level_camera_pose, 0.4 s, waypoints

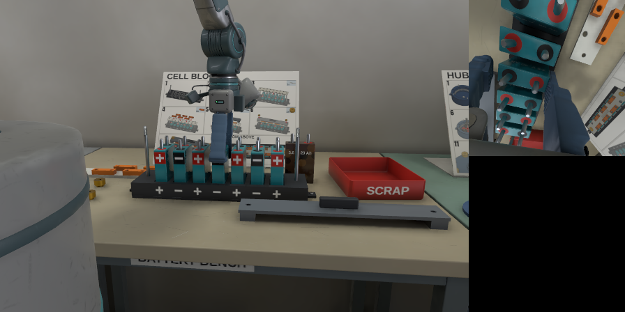R -25 194 791, -1 100 0, 12 0 99, 83. Base. Camera 1079, 0 25 97, 100 1 0
R494549448499600500512500599083 B500500500

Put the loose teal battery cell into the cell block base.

R494547448499600500512500599083
